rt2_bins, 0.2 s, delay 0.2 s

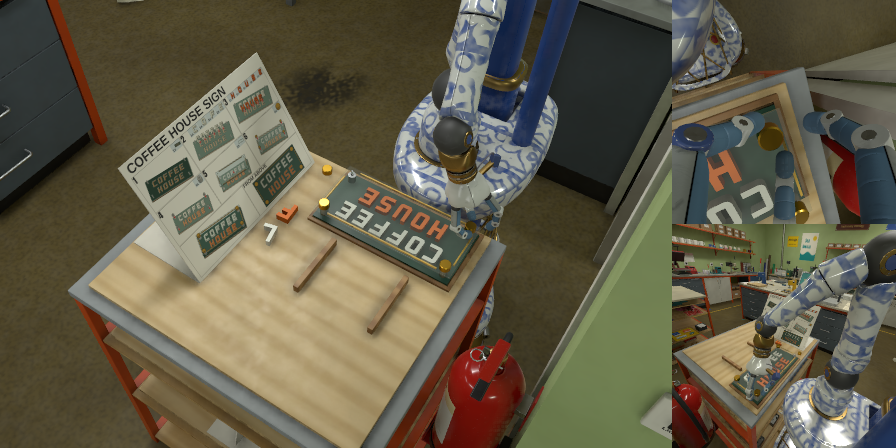R 300 181 78, -9 33 -94, 73 67 16, 39, tips 0 -28 147, 24 14 147, -23 14 147. Base. Camera 1220 398 1209, -53 -33 -79, -54 84 1

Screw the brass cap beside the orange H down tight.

0 128 128 131 128 128 128 182 128 128 128 128 128 128 128 128 128 128 128 128
